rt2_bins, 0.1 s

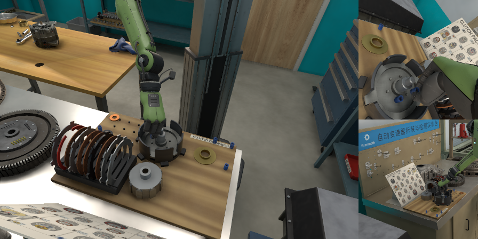R 250 -435 88, -1 -18 -98, 100 -9 0, 2, tips 15 35 124, 16 59 125, 7 45 63, -10 42 57. Base. Camera 750 -599 617, -67 34 -66, 40 91 7

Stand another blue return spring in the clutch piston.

0 128 128 125 128 128 127 255 128 128 128 128 128 128 128 128 128 128 128 128 128 128 128
